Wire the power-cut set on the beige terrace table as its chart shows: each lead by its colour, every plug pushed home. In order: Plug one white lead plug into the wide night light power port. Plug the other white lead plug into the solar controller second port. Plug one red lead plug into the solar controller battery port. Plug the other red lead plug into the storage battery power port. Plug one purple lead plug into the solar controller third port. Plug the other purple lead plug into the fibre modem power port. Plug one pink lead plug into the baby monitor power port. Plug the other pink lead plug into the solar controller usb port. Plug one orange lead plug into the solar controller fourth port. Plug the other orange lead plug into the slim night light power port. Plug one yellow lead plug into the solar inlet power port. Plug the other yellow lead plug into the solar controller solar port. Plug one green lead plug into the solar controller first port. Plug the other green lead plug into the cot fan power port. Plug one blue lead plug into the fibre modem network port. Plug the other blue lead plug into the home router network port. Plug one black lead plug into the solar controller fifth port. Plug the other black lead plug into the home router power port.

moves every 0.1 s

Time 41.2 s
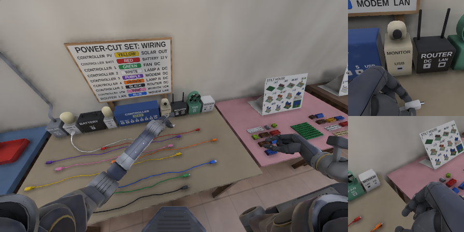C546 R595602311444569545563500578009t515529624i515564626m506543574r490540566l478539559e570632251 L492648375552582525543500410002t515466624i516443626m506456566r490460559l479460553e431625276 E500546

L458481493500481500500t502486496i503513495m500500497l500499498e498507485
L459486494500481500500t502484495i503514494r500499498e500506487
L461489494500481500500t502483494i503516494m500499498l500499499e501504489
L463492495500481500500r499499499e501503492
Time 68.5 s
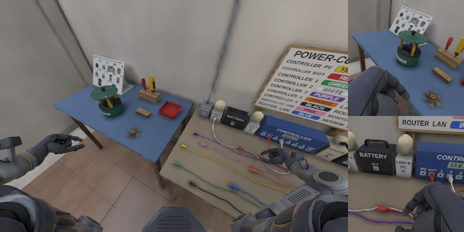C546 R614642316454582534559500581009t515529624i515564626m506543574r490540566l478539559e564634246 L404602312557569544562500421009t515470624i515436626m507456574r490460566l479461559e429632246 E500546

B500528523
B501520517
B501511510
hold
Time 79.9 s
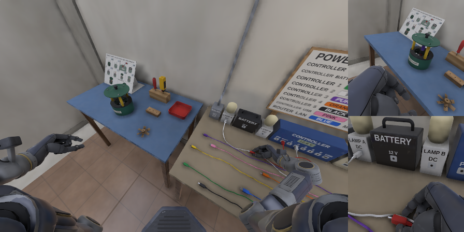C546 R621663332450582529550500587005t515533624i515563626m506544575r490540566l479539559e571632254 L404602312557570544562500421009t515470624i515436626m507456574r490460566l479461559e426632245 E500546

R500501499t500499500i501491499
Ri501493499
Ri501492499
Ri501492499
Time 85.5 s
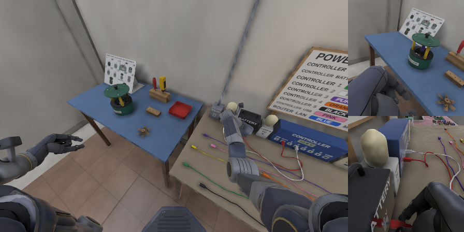C546 R620656370540581544574500433004t513529626i518551626m506545563r490542557l478542551e564616290 L404602312557569544562500421009t515470624i515436626m507456574r490460566l479461559e426632245 E500546

Rt506519494i501487495r500501499
Rt506522493i502483493
R501500501500502500500t507529489i504476489
R501500502500504500500t507534487i505473487
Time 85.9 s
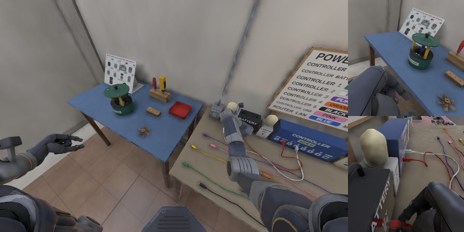C546 R620656371540581543573500432003t513530625i518551626m506545563r490543556l478542551e564616291 L404602312557569544562500421009t515470624i515436626m507456574r490460566l479461559e426632245 E500546

R502500505501505500500i505473486
R502500506501505500500t509533487
R502499507500505500500i505473486
R502499507500505500500
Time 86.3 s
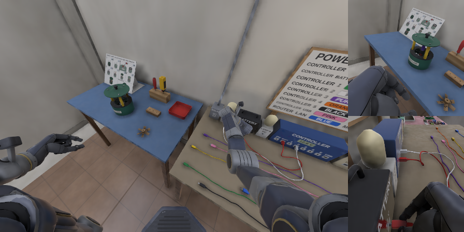C546 R620656372544581539567499426001t510533624i516553626m506545563r490543556l478542551e565611296 L404602313557569545562500421009t515470624i515436626m507456574r490460566l479461559e426632245 E500546

R503500507501504500500
R503500507501503500500t512529488
hold
R503500506t514527489
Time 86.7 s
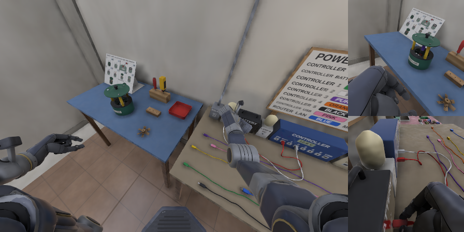C546 R621656373545581538564500423000t509534624i517554626m506545563r490543556l478542551e565606300 L404602312557569545562500421009t515470624i515436626m507456574r490460566l479461559e426632245 E500546

hold
hold
hold
R502501501501496500500
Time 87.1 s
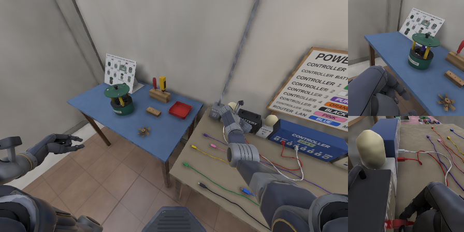C546 R621656373545581538565500424000t510534624i517554626m506545563r490543556l478542551e565606300 L404602312557569544562500421009t515470624i515436626m507456574r490460566l479461559e426632245 E500546

R502500497501492500500
R502501495500491500500
R501501494500491500500
R500500495
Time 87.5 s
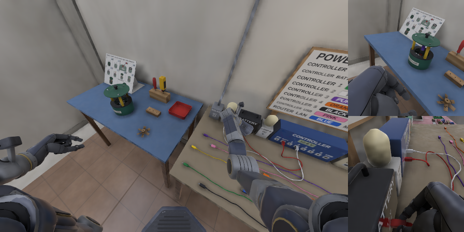C546 R620656372539581544574500433002t514532625i517553626m506545563r490543556l478542551e565614292 L404602312557570544562500421009t515470624i515436626m507456574r490460566l479461559e426632245 E500546

R500500496
hold
hold
R500499499500500500500
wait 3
R500499499
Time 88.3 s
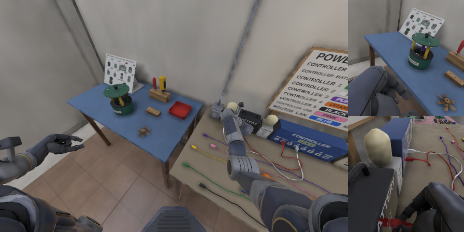C546 R620656372539581544575500433002t514532625i517553626m506545563r490543556l478542551e565615291 L404602312557570544562500421009t515470624i515436626m507456574r490460566l479461559e426632245 E500546

hold
hold
Ri506470485
Rt507521493i504478491
Rt502506499i501493498
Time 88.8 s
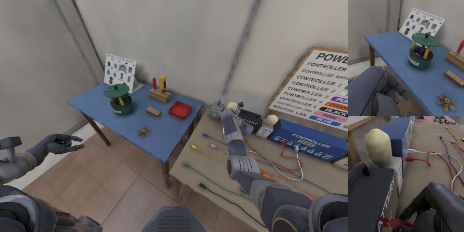C546 R620656372539581544575500433002t513531625i516553626m506545563r490543556l478542551e565615291 L404602312557570544562500421009t515470624i515436626m507456574r490460566l479461559e426632245 E500546

Rt500499500i500501500
Rt500499499i500503500
R500500499t501498499i500506500
Rt501498499i500506500m500500501r500500501
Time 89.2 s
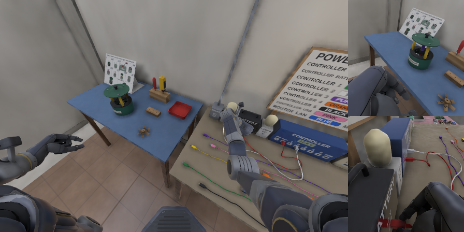C546 R620656372539581544574500433006t513528624i517554626m506545563r490543556l478542551e565615291 L404602312556570544562500421009t515470624i515436626m507456574r490460566l479461559e426632245 E500546

Rt502495500i499515500m500499505r500500503l500498504
Rt502497500i498517498m500498507r500498506l500499503
Rt501500500i498511499m500499507r500499503l501498506
Rt500504500i499501499m500500505r500498505
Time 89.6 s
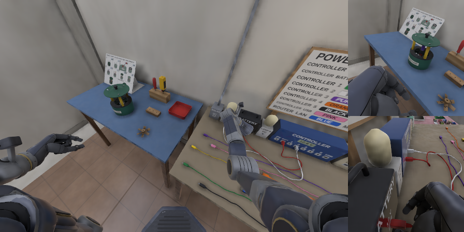C546 R620656372539581544574500433016t515525624i515569626m507543570r490542561l479539556e565615291 L404602312557570544562500421009t515470624i515436626m507456574r490460566l479461559e426632245 E500546

Rt500505500i500496500m500501503r500498504l501499504
Rm500500502
R499497498m500500502r500500502l500500502
R495487492i500499500l500500501
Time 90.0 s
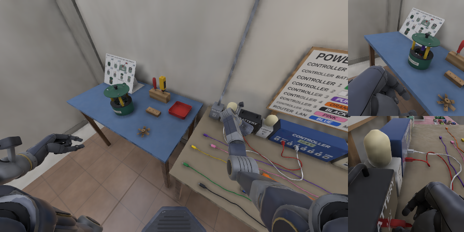C546 R620655371539581544574500433010t515529624i515565625m507543573r490540565l479539559e565615291 L404602312557570544562500421009t515470624i515436626m507456574r490460566l479461559e426632245 E500546

R490478487500499500500i500499500r500500501
R482473485500495500500
R477474485500491500500
R476480488500486500500
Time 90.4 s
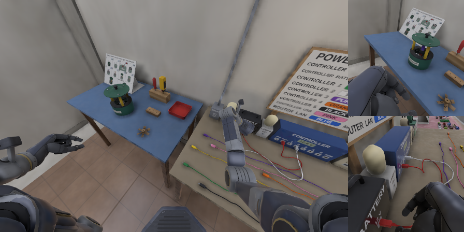C546 R611644366534581548581501441009t515530624i515564625m507543574r490540566l479539560e562621283 L404602312557570544562500421009t515470624i515436626m507456574r490460566l479461559e426632245 E500546

R477486490499483500500
R479491491499482500500
R480493492500482500500
R481495493500482500500
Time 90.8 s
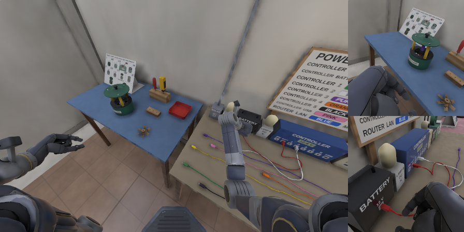C546 R601640363520581555594500465009t515530624i515564625m507543574r490540566l479539560e560628273 L404602312557570544562500421009t515470624i515436626m507456574r490460566l479461559e426632245 E500546

R481496494500481500500
R482497494500481500500
R483498494500482500500
R483499495500482500500
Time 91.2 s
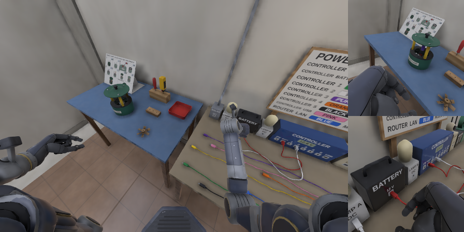C546 R593639360504581558600500493009t515530624i515564625m507543574r490540566l479539560e559632263 L404602312557570544562500421009t515470624i515436626m507456574r490460566l479461559e426632245 E500546

R483500495500482500500
R483500495500482500500
R483501495500481500500
R484502496500481500500
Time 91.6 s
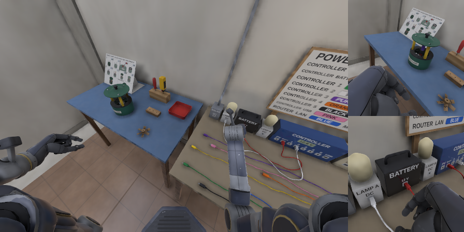C546 R584640359488582556598500521009t515530624i515564625m507543574r490540566l479539560e557634255 L404602312557570544562500421009t515470624i515436626m507456574r490460566l479461559e426632245 E500546

R485502496500482500500
R484503497500482500500
R484504497500482500500
R485504497500482500500
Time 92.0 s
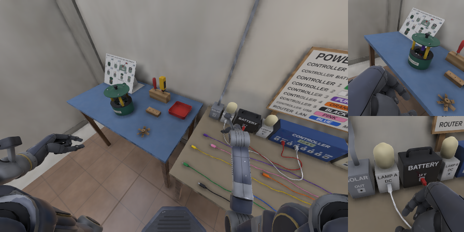C546 R577641357474582551589500547009t515530624i515564625m507543574r490540566l479539560e556634249 L404602312557570544562500421009t515470624i515436626m507456574r490460566l479461559e426632245 E500546

R485505497500482500500
R485506497500481500500
R486507497500481500500
R487508498500482500500
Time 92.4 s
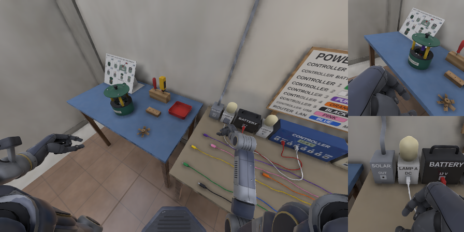C546 R571644356462582543574500567009t515530624i515564625m507543574r490540566l479539560e555635246 L404602312557570544562500421009t515470624i515436626m507456574r490460566l479461559e426632245 E500546

R488509499500483500500
R491509499500486500500
R494509499500489500500
R495510499500492500500
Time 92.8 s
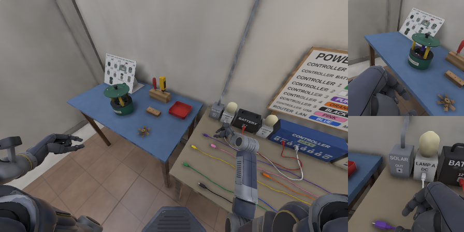C546 R566648356453582533557500582009t515530624i515564625m507543574r490540566l479539560e555635246 L404602312557570544562500421009t515470624i515436626m507456574r490460566l479461559e426632245 E500546

R496510499500495500500
hold
R500502499
hold
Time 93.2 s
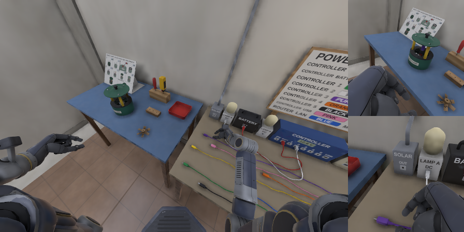C546 R565651356452582531555500584009t515530624i515564625m507543574r490540566l479539560e555635246 L404602312557570544562500421009t515470624i515436626m507456574r490460566l479461559e426632245 E500546

hold
R494505505
R488511512
R484516516500500501500
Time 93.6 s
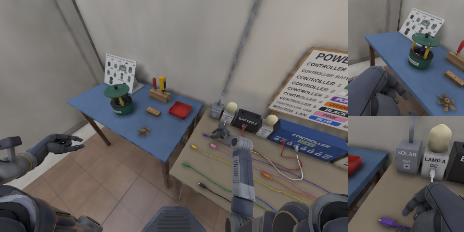C546 R562654359452582531555500584009t515530624i515564625m507543574r490540566l479539560e555635247 L404602312557570544562500421009t515470624i515436626m507456574r490460566l479461559e426632245 E500546

R484518516
R487518511
R492515507
R497512503
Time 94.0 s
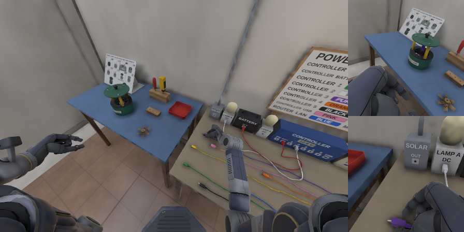C546 R557661364452582531555500584009t515530624i515564625m507543574r490540566l479539560e556634249 L404602312557570544562500421009t515470624i515436626m507456574r490460566l479461559e426632245 E500546

R499510501
R500506499
hold
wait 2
Rt499504500i500495500
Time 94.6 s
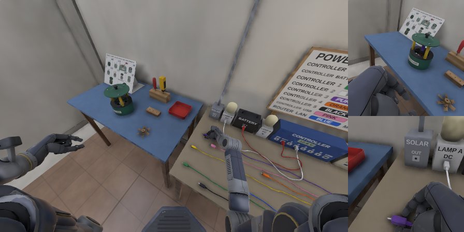C546 R557663364452582531555500584008t516530624i515564625m507543574r490540566l479539560e556634249 L404602312557570544562500421009t515470624i515436626m507456574r490460566l479461559e426632245 E500546

hold
Rt499504500i500495500
Rt500505500i501494500
Ri501494500
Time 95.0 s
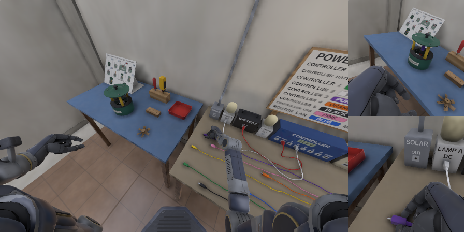C546 R557663364452582531555500584003t515533625i516559626m507543574r490540566l479539560e556634249 L404602312557569544562500421009t515470624i515436626m507456574r490460566l479461559e426632245 E500546

Rt500503499i501496499
Rt501511496i502489495m500500498r500501498l500500498
Rt501518493i503483492m500500497r500500497l501500497
Rt500512496i501490496m500500497
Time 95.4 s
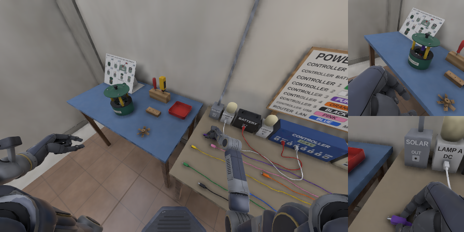C546 R557663364452582531555500584001t516534624i516557625m507543572r490540564l479539558e556634249 L404602312557570544562500421009t515470624i515436626m507456574r490460566l479461559e426632245 E500546

Rt500509497i501492497m500500497r500500497l501501497
Rm500500497r500500497
Rm500500497l500500498
Rm500500497r500500497l500500498
hold
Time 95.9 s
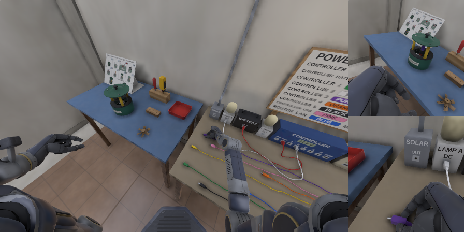C546 R557663364452582531555500584001t516535624i516558625m507544567r490540560l479540554e556634249 L404602312557570544562500421009t515470624i515436626m507456574r490460566l479461559e426632245 E500546

Rm500500497r500501497l500501498
R502495499
R504485498t500508498i501492498m500500497l500501498
R511476494500501500500m500501498r499501499
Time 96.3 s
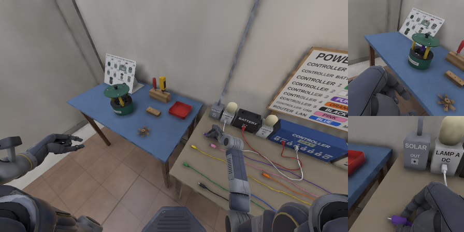C546 R558659363452582531555500584001t515535624i516558625m507544564r491541557l479541552e556634249 L404602312557570544562500421009t515470624i515436626m507456574r490460566l479461559e426632245 E500546

R521470490500503500500l500501499
R531468485500506500500r499501499
R538469482500509500500r500502499
R543474480500511500500t501509497i501491497
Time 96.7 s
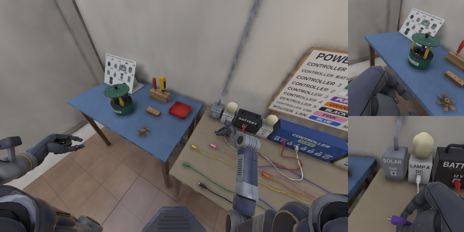C546 R572646357456582537564500577002t515534624i516558626m507545564r490543556l478541551e556634249 L404602312557569544562500421009t515470624i515436626m507456574r490460566l479461559e426632245 E500546

R546478480500512500500t502511497i502489496m500500499
R547482479500512500500t502513496i502487495
R548484479500512500500t501507498i501493498
R549487479500513500500
